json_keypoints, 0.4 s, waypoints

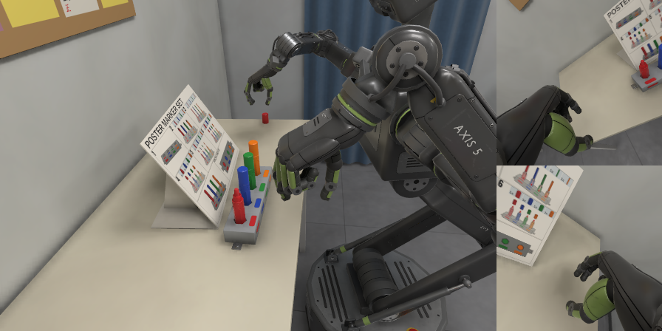R 395 -311 163, 2 0 -100, 94 -35 2, 43, tips 15 17 124, 24 76 125, 7 76 125, -10 40 66, -21 39 59. L 339 430 301, 0 0 -100, -100 9 0, 27, tips 15 -17 125, 15 -75 125, 6 -44 74, -10 -41 66, -21 -39 59. Base. Camera 399 817 599, 5 -85 -53, -100 0 -8
{"right": {"points": [392.9, -310.3, 283.2, 365.1, -299.9, 162.7, 424.6, -321.8, 163.8], "thumb": [14.6, 17.4, 123.9], "index": [23.8, 75.8, 125.1], "middle": [6.5, 75.8, 125.0], "ring": [-9.6, 40.0, 65.7], "little": [-21.1, 39.2, 59.4]}, "left": {"points": [339.7, 430.5, 421.0, 315.7, 432.0, 301.0, 362.8, 428.0, 300.9], "thumb": [15.2, -17.3, 124.9], "index": [15.4, -75.4, 125.5], "middle": [6.1, -43.9, 74.2], "ring": [-9.9, -40.6, 65.7], "little": [-21.1, -38.9, 59.3]}, "base": [0.0, 0.0, 0.000]}

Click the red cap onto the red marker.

{"right": {"points": [374.3, -458.9, 226.1, 345.5, -449.1, 105.8, 404.8, -471.2, 106.4], "thumb": [14.9, 17.0, 123.9], "index": [23.7, 75.8, 125.1], "middle": [6.4, 75.2, 124.9], "ring": [-9.6, 39.9, 65.7], "little": [-20.8, 39.3, 59.5]}, "left": {"points": [339.1, 429.9, 421.4, 315.2, 431.5, 301.5, 362.3, 427.5, 301.4], "thumb": [15.3, -17.4, 124.9], "index": [15.3, -76.0, 125.4], "middle": [6.0, -44.0, 74.4], "ring": [-10.1, -40.6, 65.4], "little": [-20.8, -38.8, 59.4]}, "base": [0.1, 0.0, 0.000]}
